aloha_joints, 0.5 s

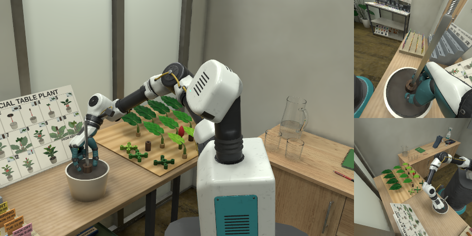R joints -32 122 82 -1 56 105, 489 -359 113, -26 28 -93, 74 68 0, 29, tips 15 17 124, 15 76 125, 7 44 67, -10 41 59, -22 41 54. Torso joints 221. Base. Camera 146 793 823, 3 -92 -40, -100 -6 6
[-0.563, 2.127, 1.431, -0.010, 0.981, 1.830, 0.30, 0.015, 0.017, 0.124, 0.015, 0.076, 0.125, 0.007, 0.044, 0.067, -0.010, 0.041, 0.059, -0.022, 0.041, 0.054, 0.221, 0.000, 0.000, 0.000]

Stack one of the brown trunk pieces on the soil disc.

[-0.585, 2.174, 1.324, 0.044, 1.076, 1.821, 0.28, 0.015, 0.017, 0.124, 0.015, 0.076, 0.126, 0.007, 0.043, 0.074, -0.010, 0.040, 0.064, -0.021, 0.039, 0.059, 0.221, 0.000, 0.000, 0.000]
